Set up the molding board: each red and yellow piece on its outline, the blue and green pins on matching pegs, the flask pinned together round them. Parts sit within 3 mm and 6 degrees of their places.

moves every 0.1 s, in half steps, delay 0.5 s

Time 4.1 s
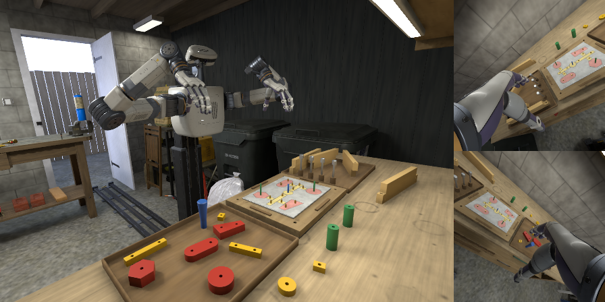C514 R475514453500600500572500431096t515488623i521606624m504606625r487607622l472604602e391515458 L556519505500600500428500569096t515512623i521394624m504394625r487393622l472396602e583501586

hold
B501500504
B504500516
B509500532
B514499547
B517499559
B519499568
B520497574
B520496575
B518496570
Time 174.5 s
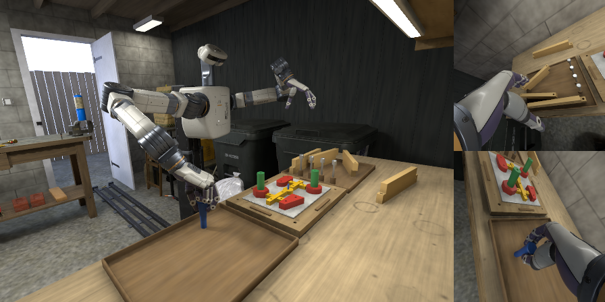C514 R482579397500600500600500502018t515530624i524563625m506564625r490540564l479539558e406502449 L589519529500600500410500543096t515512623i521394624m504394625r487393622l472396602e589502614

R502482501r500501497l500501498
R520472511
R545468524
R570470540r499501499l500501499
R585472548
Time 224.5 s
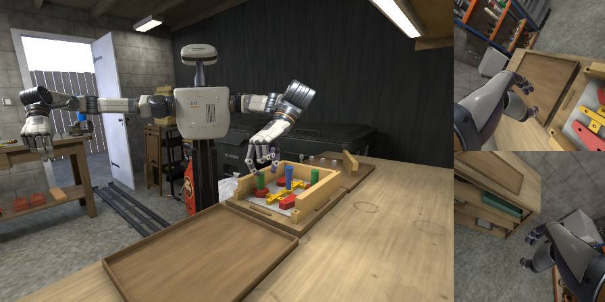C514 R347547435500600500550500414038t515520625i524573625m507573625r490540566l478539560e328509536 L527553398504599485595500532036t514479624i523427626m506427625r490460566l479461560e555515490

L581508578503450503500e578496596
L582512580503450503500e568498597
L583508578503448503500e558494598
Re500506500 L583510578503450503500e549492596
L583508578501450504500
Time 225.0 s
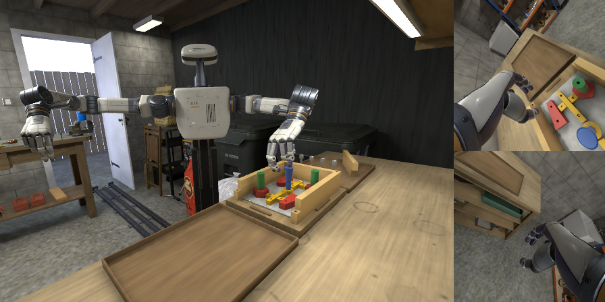C514 R347547436500600500550500414038t515520625i524573625m507573625r490540566l478539560e328508536 L545555414508599489578500563044t514482624i523424626m506423625r490460566l479461560e584520509

L584512580501450504500
L583508578501448504500
L585510577503448503500
L585510577503450503500
L583510578501450502500
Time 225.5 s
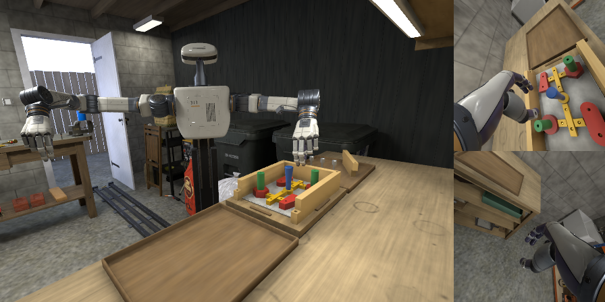C514 R347547436500600500550500414038t515520625i524573625m507573625r490540566l478539560e328508536 L566557434509599495543501590044t514482624i523424626m506423625r490460566l479461560e601519534

L584510580501450502500
L583510578501450502500
L586508579501450504500
L583510578499450504500
L583510578499450502500
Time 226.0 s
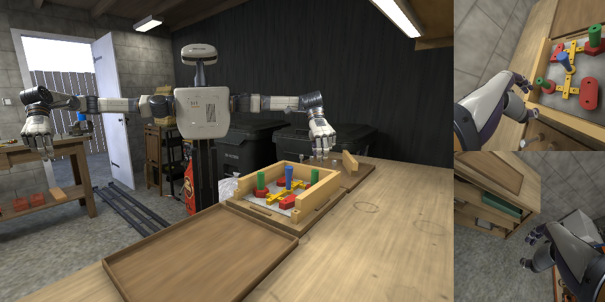C514 R347547436500600500550500414038t515520625i524573625m507573625r490540566l478539560e328509536 L587560455507600499499501600044t514482624i523424626m506423625r490460566l479461560e608517558

L584510580501448502500
L586510579501448502500e489490555
L585510577499450502500e488492551
L585510577498450501500e487496550
L584508580498450501500
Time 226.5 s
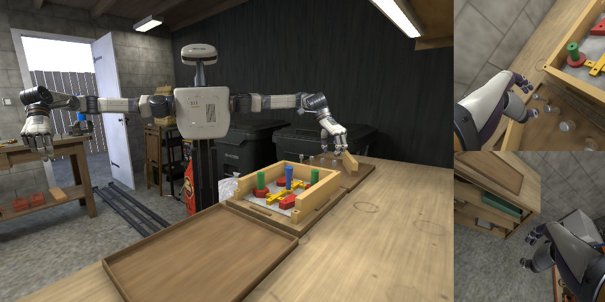C514 R347547436500600500550500414038t515520625i524573625m507573625r490540566l478539560e328509536 L609562475504600501456500590044t514482624i523424626m506423625r490460566l479461560e608514579

L581512578498450501500
L578518573498454501500
L566526562498460501500
L542530538500476500500
L518532518500488500500
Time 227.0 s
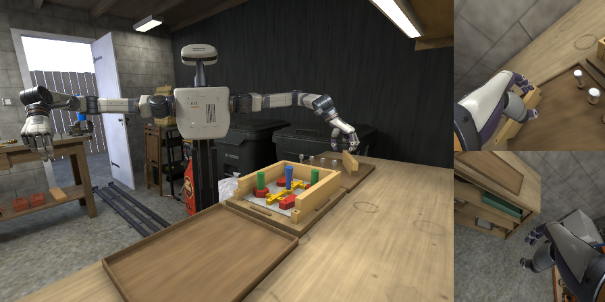C514 R347547436500600500550500414038t515520625i524573625m507573625r490540566l478539560e328509536 L632565497501600501419500558044t514482624i523424626m506423625r490460566l479461560e604511595

L503520503
hold
L499500498
hold
hold
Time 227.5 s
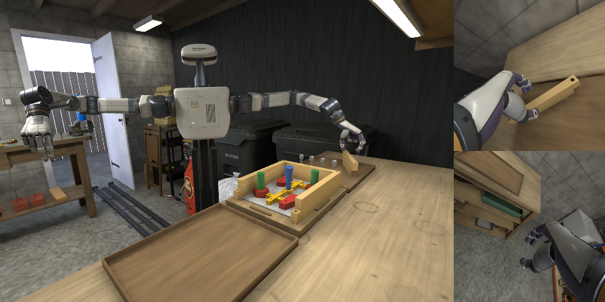C514 R347547436500600500550500414038t515520625i524573625m507573625r490540566l478539560e328509536 L647570512500600499404500530044t514482624i523424626m506423625r490460566l479461560e602509599

L498508499t501494500i500505500m500505500
L495516497
L495532497t500495500i500505500m500505500
L498542499t500496500i500506500m500505500
L498540501t500496500i500505500m500505500
L500528500i500506500m500505500
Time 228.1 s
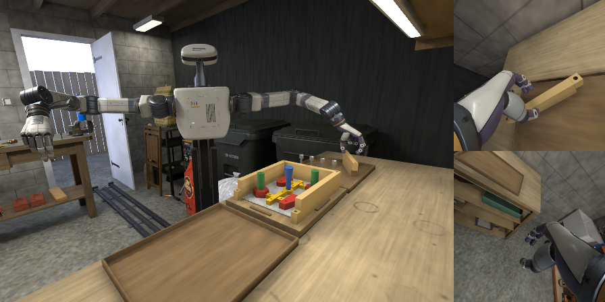C514 R347547436500600500550500414038t515520625i524573625m507573625r490540566l478539560e328509536 L648573512500600499404500528044t514482624i523424626m506423625r490460566l479461560e602509599

L500514500502500499500t500496500i500506500m500505500
Lt500496500i500506500m500505500
L500500500t500496500i500506500m500505500
Lt500496500i500500499m500505500
Lt500499500i500502499m500501500
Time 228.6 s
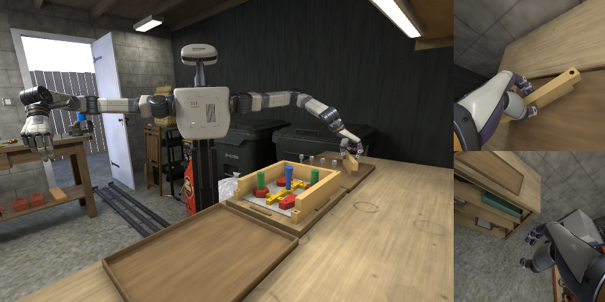C514 R347547436500600500550500414038t515520625i524573625m507573625r490540566l478539560e328509536 L647580512500600499404500528027t515475624i523432626m506432625r490460566l479461560e603509597

Lt501490497i499507498m500504498r500500499l500500499
Lt502480493i498512497m499509496r500500497l500500497
Lt502473489i498515495m499512494
Lt502474490r500500497l501500497
Li497516494m499513494r500500497l501499497
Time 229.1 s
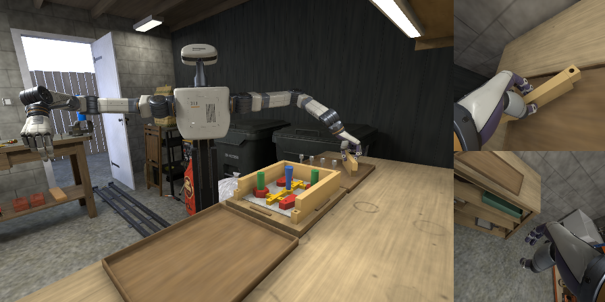C514 R347547436500600500550500414038t515520625i524573625m507573625r490540566l478539560e328509536 L647582512500600500404500528017t515471625i524439626m506439626r490460566l479461560e603510596

Lr500500497
L500492500r500500497l500500498
L500478500t503474490r500500497l500500498
L500452500
L500424500
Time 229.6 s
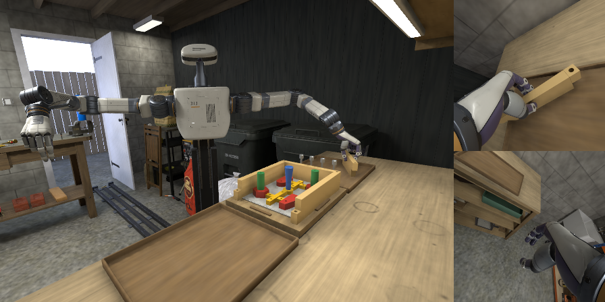C514 R347547436500600500550500414038t515520625i524573625m507573625r490540566l478539560e328509536 L647582512500600500404500528014t515469624i525440626m506439625r490460563l479461557e603510596

L497402497500502500500r500499499l500499499e494504516
L490392493500506500500
L475400478499512502500
L453420460501524504500r499499499l500499499
L433444440501534504500
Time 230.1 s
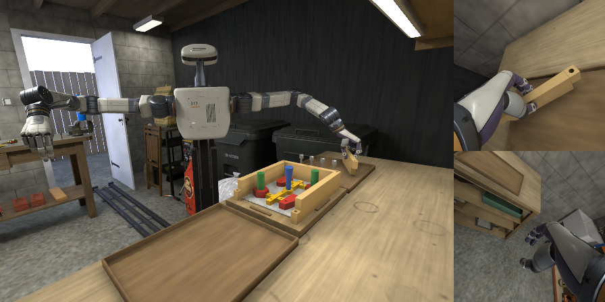C514 R348547436500600500550501414038t515520625i524573625m507573625r490540566l478539560e328509536 L647578512500600500404500528014t515469624i523440626m505440625r490460558l479460553e603509597

L419470430501540504500
L414486425501542504500r500499499
L414494425502542506500
L414494425502542506500
L414494425502542506500
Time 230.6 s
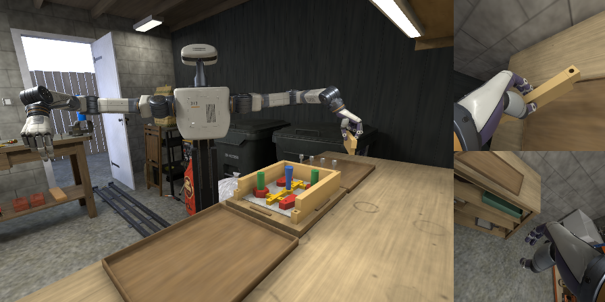C514 R347547436500600500550500414038t515520625i524573625m507573625r490540566l478539560e328509536 L642554508499600500407499537014t515469624i523440626m505440625r490459557l478459552e603510599

L414494425501542504500
L414494425501542504500
L414492427501542504500
L412494426504542505500
L414494427503542503500e501504416
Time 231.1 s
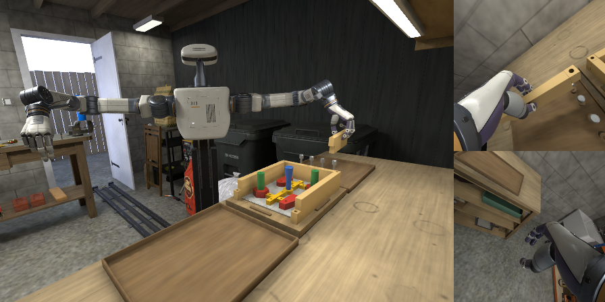C514 R347547436500600500550501414038t515520625i524573625m507573625r490540566l478539560e328509536 L621550489496600503426495567014t515469624i523440626m505440625r490458556l478459551e606512588

L414494425503542503500e496502414
L412492426503542503500e490502409
L412494426503542503500e485506404
L412492426503542503500e479502406
L412492426502542501500
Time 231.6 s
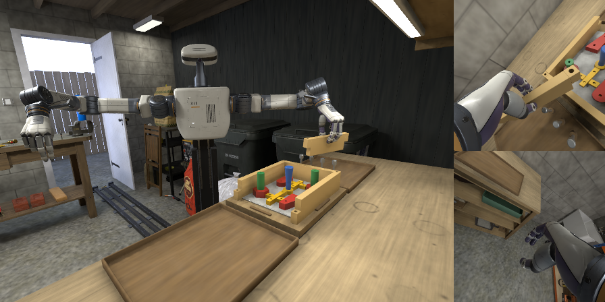C514 R347547436500600500550501414038t515520625i524573625m507573625r490540566l478539560e328509536 L599549470494600507456491589014t515469624i523440626m505440625r490458556l478459551e608515569

L414492425504542501500
L412494426504542501500
L412494426502542501500
L412494426502542501500
L412492426504542501500
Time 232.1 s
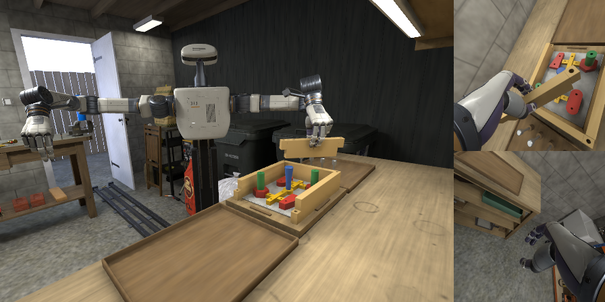C514 R347547436500600500550501414038t515520625i524573625m507573625r490540566l478539560e328509536 L576547452495599512492487599014t515469624i523440626m505440625r490458556l478459551e605516545

L410492426504542499500e423486406
L412494428504542499500
L412496428504542499500
L415514431504538499500
L426540438502534499500
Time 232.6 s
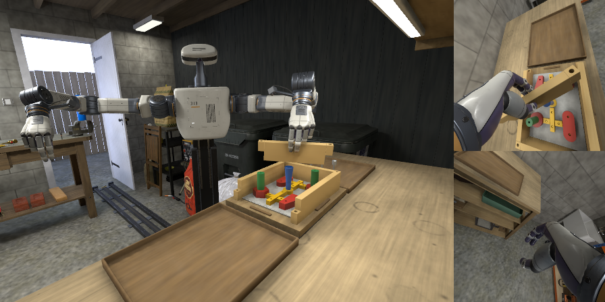C514 R347547436500600500550501414038t515520625i524573625m507573625r490540566l478539560e328509536 L554546433500598517529484594014t515469624i523440626m505440625r490458556l478459551e593516520

L447566455501526498500
L472584477499514498500
L493580492
L502558499498500501500
L502530499
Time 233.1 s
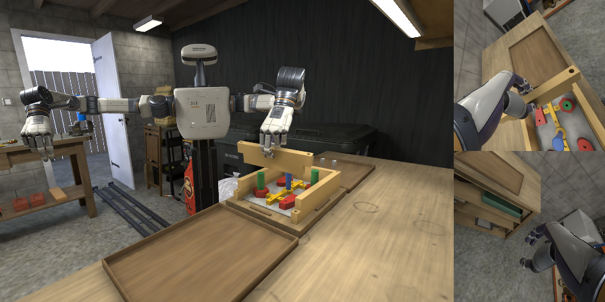C514 R347547436500600500550501414038t515520625i524573625m507573625r490540566l478539560e328509536 L530547413508598521563479575014t515469624i523440626m505440625r490458556l478459551e564514493

L500512500
hold
hold
L501498502
hold
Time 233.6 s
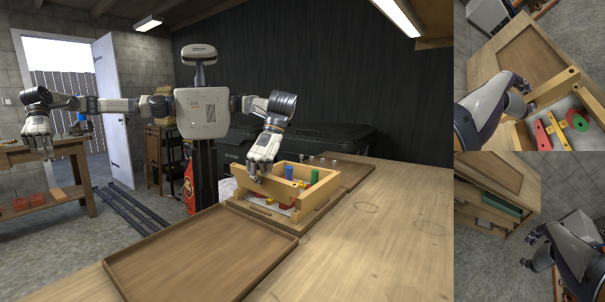C514 R348547436500600500550501414038t515520625i524573625m507573625r490540566l478539560e328509536 L525564408510597520570478568014t515469624i523440626m505440625r490458556l478459551e558521491

hold
hold
L500502500502500501500
L501506502505500503500
L501510502
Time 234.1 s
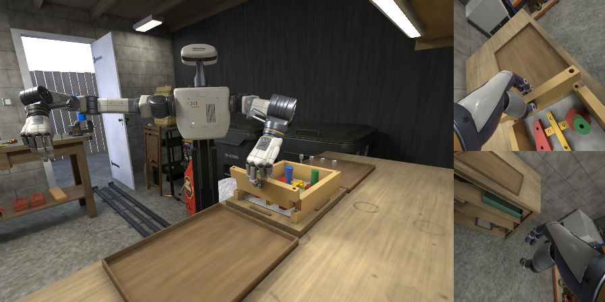C514 R347547436500600500550500414038t515520625i524573625m507573625r490540566l478539560e328509536 L525565408510597520570479568014t515469624i523440626m505440625r490458556l478459551e558522491

L500510500t502474490r500499500
L502510499e503496503
L502508499498500499500e504500501
L502508501497500497500e510500507
L499510502494500495500e512506507
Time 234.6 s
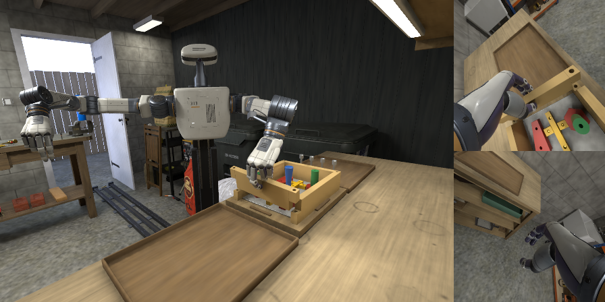C514 R347547436500600500550500414038t515520625i524573625m507573625r490540566l478539560e328509536 L525566408509597522570478568014t515469624i523440626m505440625r490458556l478459551e558522491

L499510504494500495500
L497510505497500497500
L499510504499500496500
L499508502
L499508504498500499500
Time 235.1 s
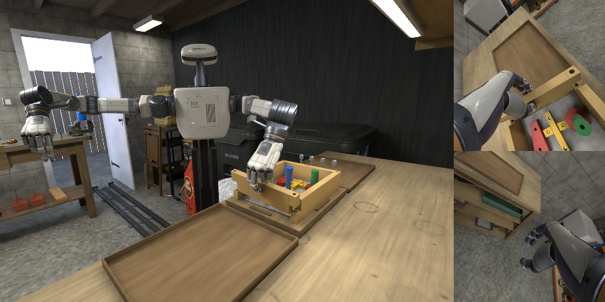C514 R347547436500600500550500414038t515520625i524573625m507573625r490540566l478539560e328509536 L525569408511597521570478568014t514469624i523440626m505440625r490457556l478458551e558522491

L501508504
L503510503
L501510502
L501510502
L501508502
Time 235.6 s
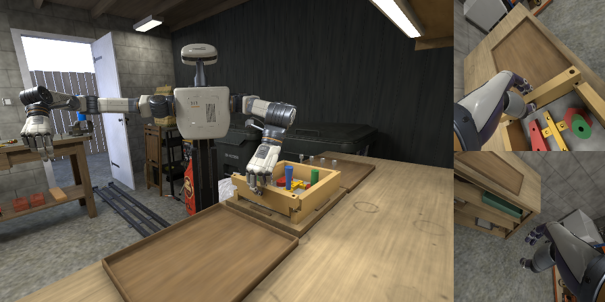C514 R347547436500600500550501414038t515520625i524573625m507573625r490540566l478539560e328509536 L525572409513597518569478569014t514469624i523440626m505440625r490457556l478458551e560524492

L502508501
L500508500
L497506497
L494502495497500503500
L500500500492500509500
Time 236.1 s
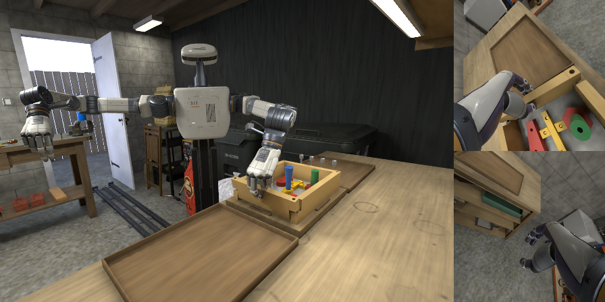C514 R347547436500600500550501414038t515520625i524573625m507573625r490540566l478539560e328509536 L526575410514598518569478569014t514469624i523440626m505440625r490457556l478458551e562526493

L507500508487500512500
L510502512484500515500
L511502509486500515500
L509504508489500514500
L506504507491500511500
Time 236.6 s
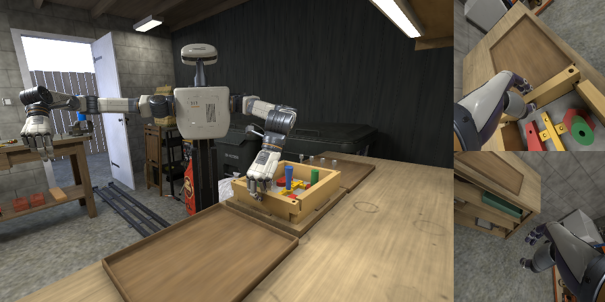C514 R347547436500600500550501414038t515520625i524573625m507573625r490540566l478539560e328509536 L525577409512598516569480569014t515469624i523440626m505440625r490457556l478458551e561527493

L504504505
hold
L501502502500500500500
hold
hold
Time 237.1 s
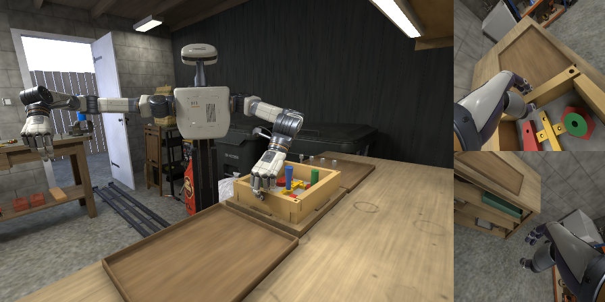C514 R347547436500600500550500414038t515520625i524573625m507573625r490540566l478539560e328509536 L527577411500600504571497571014t514469624i523440626m505440625r490457556l478459551e572533501

Lt501486496i499508498m500506498
L500500500t501500500i500501500m500501500
Lt500502500i500498500m500498500
L500496500t500504500i500496500m500496500
L500486500t500509499i500488499m500489499r500501502l500501501
L500470500t500511500i500486499m500487500r500502504l501503503
L500442500t501508500i500490499m501491500r500501503l501502505
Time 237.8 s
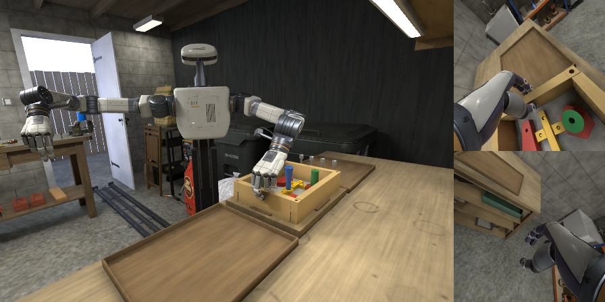C514 R347547436500600500550500414038t515520625i524573625m507573625r490540566l478539560e328509536 L527577411499600503570499571016t514470624i524439626m505439625r490457556l478458551e573533502

L503420503t501503500i500496500r500501506e510458497
L521412515500496500500r500501505l500500503e526452509
L542428529500492500500i500501500r500501505
L568460547500488500500i500501500r500500502l500500502
L586488560500484500500r500500501
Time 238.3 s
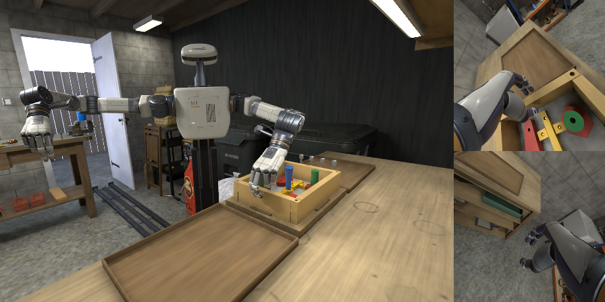C514 R347547436500600500550500414038t515520625i524573625m507573625r490540566l478539560e328509536 L527574411499600503570499571039t514481624i524426625m505427625r490459559l479461553e573532502

L594506566500482500500l500500502
L595508568500482500500
L592508567500482500500
L592506567500482500500e552496587
L592506567500484500500e547492590
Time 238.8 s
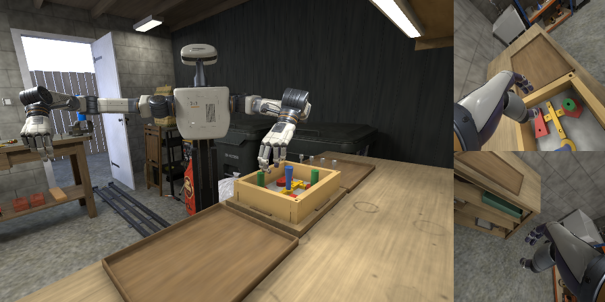C514 R347547436500600500550500414038t515520625i524573625m507573625r490540566l478539560e328509536 L537557418499600502566499575042t515482624i524425625m506425625r490460565l479461558e581524507

L592506567500484500500e541490592
L592508567500482500500e535490590
L594508566500482500500e530484587
L592506567500484500500
L592506567499482498500
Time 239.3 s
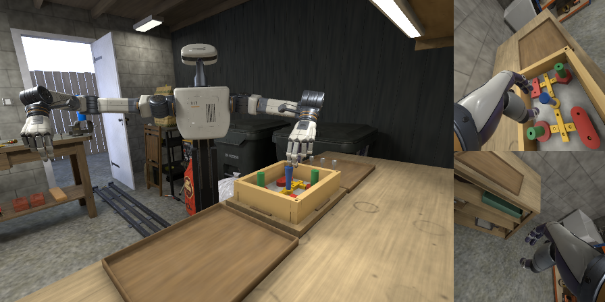C514 R347547436500600500550500414038t515520625i524573625m507573625r490540566l478539560e328509536 L561559435499600501553499585042t515482624i524425625m506425625r490460566l478461559e598525529

L594506566499482498500
L592508565500484500500
L587506562500484500500
L576508555500484500500
L553512539502490499500
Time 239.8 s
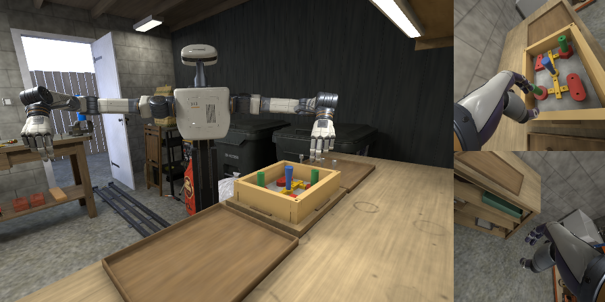C514 R347547436500600500550500414038t515520625i524573625m507573625r490540566l478539560e328510536 L585560453499600500539500592042t515482624i524425625m506425625r490460566l478461559e606522552

L531516522502494499500
L513512509
hold
hold
hold
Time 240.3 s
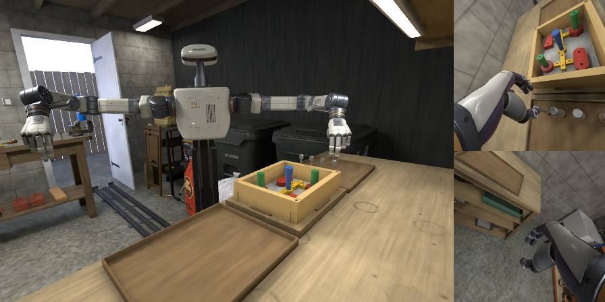C514 R347547436500600500550500414038t515520625i524573625m507573625r490540566l478539560e328510536 L606562468500600500526500597042t515482624i524425625m506425625r490460566l478461559e608517571

L499506498t500496500i500504500m500505500
L499512496
L501524498t500496500i500504500m500505500
L501530498t500497500i500504500m500505500
L500528500t500497500i500504500m500505500
L500518500t500497500i500504500m500505500
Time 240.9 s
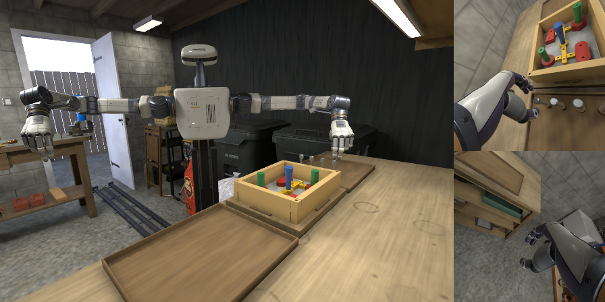C514 R347547436500600500550500414038t515520625i524573625m507573625r490540566l478539560e328510536 L609564470500600500524500597042t515482624i524425625m506425625r490460566l478461559e608517573

L500510500t500497500i500504500m500505500
Lt500496500i500504500m500505500
Li500504500m500505500
Lt499502500i500504500m500505500
Li500504500m500505500
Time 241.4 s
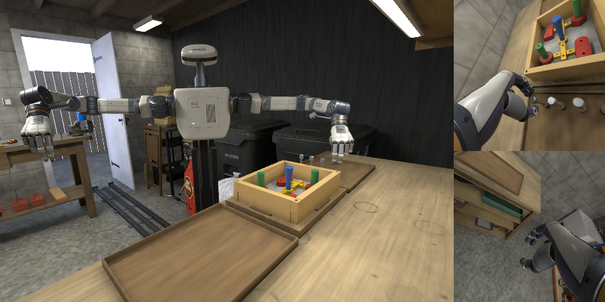C514 R347547436500600500550500414038t515520625i524573625m507573625r490540566l478539560e328510536 L609570469500600500524500597028t515476624i524432625m506434625r490460566l478461559e608517573

Li500504500m500505500
Lt500501500i500505500m500505500
Li500505500m500505500
Li500505500
Li500505500
